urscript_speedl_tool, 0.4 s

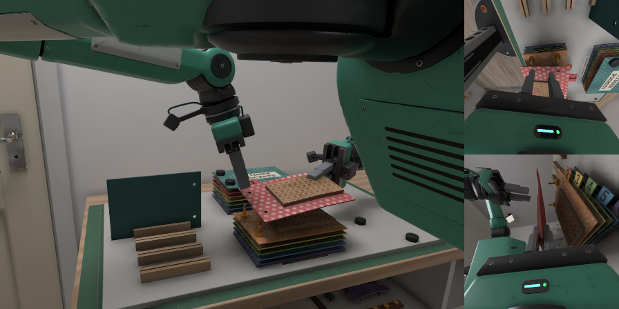R 180 234 674, -68 12 -72, 3 99 14, 11. L 25 206 593, 31 95 1, -3 0 100, 28. Base. Camera 1211, 1 26 97, 100 -2 0

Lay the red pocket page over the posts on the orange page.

speedl(in_tool([-0.014, 0.025, -0.035, 0.10, 0.00, 0.24]), a=5) # right
rq_move(238) # right
speedl(in_tool([-0.003, 0.001, 0.009, -0.01, 0.01, -0.02]), a=5) # left
rq_move(190) # left
set_base([0.000, 0.000, 0.000])
